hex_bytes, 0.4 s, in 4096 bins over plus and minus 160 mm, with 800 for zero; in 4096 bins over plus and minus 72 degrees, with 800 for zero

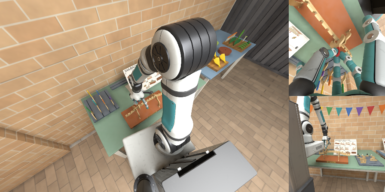R -53 694 422, -2 100 1, -81 -1 -58, 3, tips 0 -8 147, 89 -29 145, 7 9 147, -6 8 147, -100 -32 140. Base. Camera 913, 0 83 56, 100 0 0

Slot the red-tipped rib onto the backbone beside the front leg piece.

8057F98218048157E4FFF800800800800800800800800800800800800800800800800800800
